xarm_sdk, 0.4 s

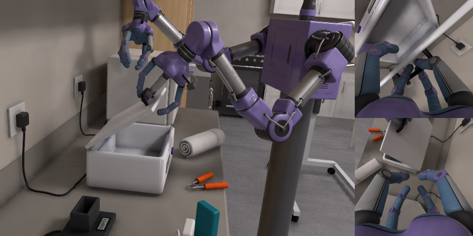R 746 29 344, 15 52 -84, 76 -61 -24, 39, tips 0 -29 179, 29 0 178, 0 29 178, -29 0 178. L 723 292 272, 59 -18 -79, 29 96 -1, 7, tips 0 13 177, 66 0 179, 1 -14 180, -18 0 179. Camera 871 1412 546, -21 -93 -29, -98 20 8
right.set_servo_cartesian([745.6, 28.6, 344.4, -164.2, -28.7, 43.3])
right.set_gripper_position(169)
right.move_thumb(0.0, -29.5, 179.0)
right.move_index(29.0, 0.0, 178.4)
right.move_middle(0.0, 29.0, 178.4)
right.move_ring(-29.0, 0.0, 178.4)
left.set_servo_cartesian([723.5, 292.3, 272.1, -179.5, 37.8, 163.5])
left.set_gripper_position(30)
left.move_thumb(0.0, 12.7, 177.3)
left.move_index(65.7, 0.0, 179.1)
left.move_middle(0.9, -13.8, 179.6)
left.move_ring(-17.6, -0.3, 178.8)

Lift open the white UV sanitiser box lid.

right.set_servo_cartesian([745.7, 28.4, 344.4, -164.1, -28.8, 43.3])
right.set_gripper_position(170)
right.move_thumb(0.0, -30.1, 178.3)
right.move_index(29.3, 0.0, 178.6)
right.move_middle(0.0, 29.3, 178.6)
right.move_ring(-29.3, 0.0, 178.6)
left.set_servo_cartesian([785.4, 273.8, 316.3, -179.8, 34.0, 163.4])
left.set_gripper_position(86)
left.move_thumb(0.0, 19.5, 183.2)
left.move_index(65.3, -0.1, 179.1)
left.move_middle(-3.0, -20.7, 179.6)
left.move_ring(-14.8, 0.8, 178.7)
